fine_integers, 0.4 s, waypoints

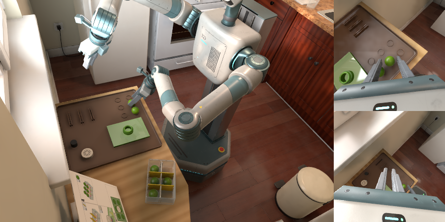R 707 -121 364, 18 -39 -90, -90 -44 1, 17. L 504 -111 48, 38 -35 -86, -72 -69 -4, 54. Base. Camera 945 699 1041, -43 -50 -75, -83 55 11
70731,-12066,36372,24212,-15063,5397,1672,50417,-11095,4790,26305,-11444,7553,5440,0,0,0

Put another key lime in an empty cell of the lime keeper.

70724,-12074,36374,24207,-15059,5398,1672,50767,-11470,3799,26286,-11448,7574,5440,-8,25,-2
